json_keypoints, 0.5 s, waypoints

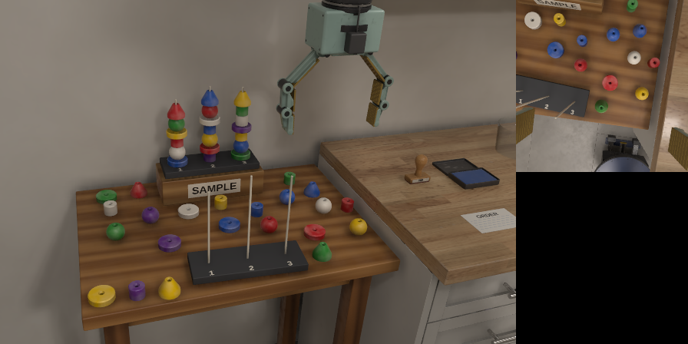R 737 265 304, 0 0 -100, 0 -100 0, 176. Base. Camera -132 729 720, 83 -30 -47, -31 -95 5
{"arm": {"points": [736.7, 264.7, 424.5, 737.1, 362.7, 304.5, 737.2, 166.8, 304.4]}, "base": [0.0, 0.0, 0.000]}

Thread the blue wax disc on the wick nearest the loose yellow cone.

{"arm": {"points": [735.7, 264.9, 425.1, 735.8, 362.8, 305.1, 735.9, 166.9, 305.1]}, "base": [67.1, 0.0, 0.000]}
